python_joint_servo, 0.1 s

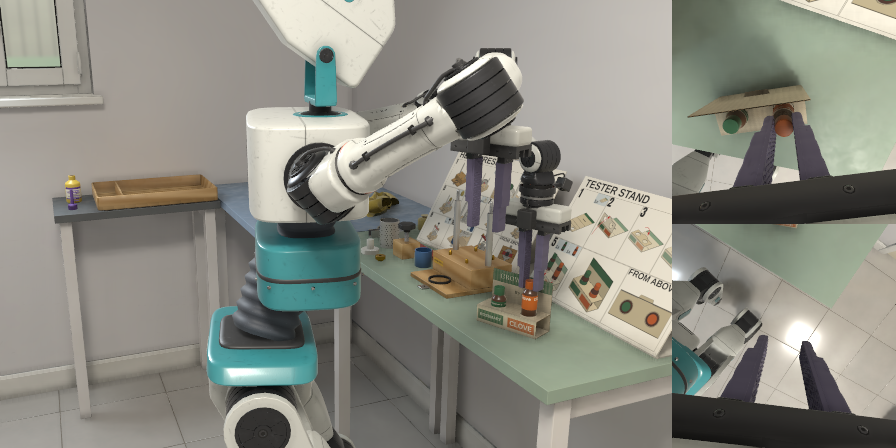R joints 133 47 -103 120 -56 93 -147, 336 -176 282, 0 0 -100, 61 -80 0, 40. L joints 103 4 -110 74 108 -76 102, 497 -12 105, 0 0 -100, 61 -79 0, 21. Torso joints 340. Base. Camera -65 -1297 587, 12 96 -26, 99 -13 0
right.servo_j([2.315, 0.813, -1.794, 2.086, -0.972, 1.616, -2.562])
right.gripper.move(0.040)
left.servo_j([1.799, 0.077, -1.913, 1.285, 1.887, -1.331, 1.784])
left.gripper.move(0.021)
torso.move(0.340)
base.move(0.000, 0.000, 0.000)

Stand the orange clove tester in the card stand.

left.servo_j([1.788, 0.075, -1.917, 1.283, 1.880, -1.322, 1.785])
left.gripper.move(0.000)
